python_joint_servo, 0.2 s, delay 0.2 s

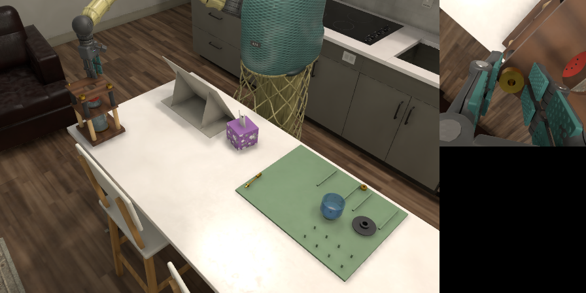R joints 123 50 46 77 115 79 93, 845 -492 287, -1 1 -100, 97 24 -1, 35. Torso joints 763. Base. Camera 1775 903 1250, -60 -43 -67, -59 81 1
arm.servo_j([2.141, 0.865, 0.804, 1.348, 2.008, 1.371, 1.619])
arm.gripper.move(0.035)
torso.move(0.763)
base.move(0.000, 0.000, 0.000)

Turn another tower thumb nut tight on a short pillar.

arm.servo_j([2.098, 0.888, 0.884, 1.347, 1.960, 1.409, 0.794])
